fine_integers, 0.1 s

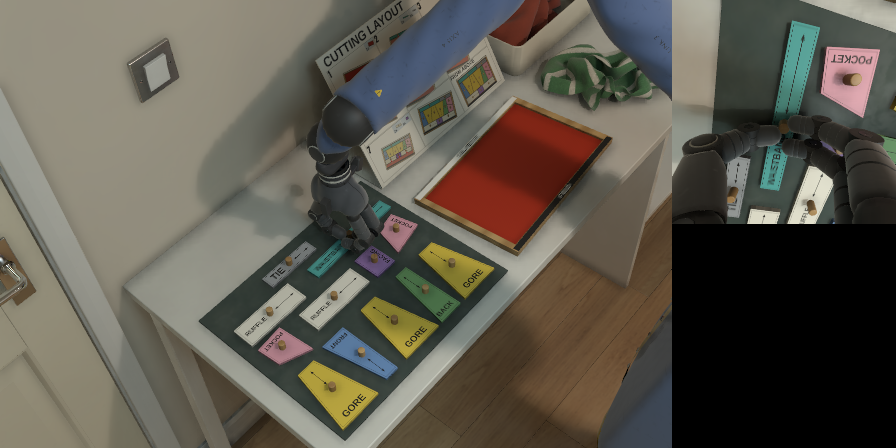R 738 119 15, -4 -2 -100, -99 -15 4, 3, tips 0 -15 158, 15 13 160, -15 8 159. Camera -47 860 1313, 48 -44 -76, -75 -66 -9
73762,11914,1487,23546,-20201,-203,318,0,-1490,15836,1517,1320,15973,-1517,837,15862

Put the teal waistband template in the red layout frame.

73772,11878,2065,23546,-20199,-207,0,0,-927,15570,1517,787,15782,-1517,801,15829
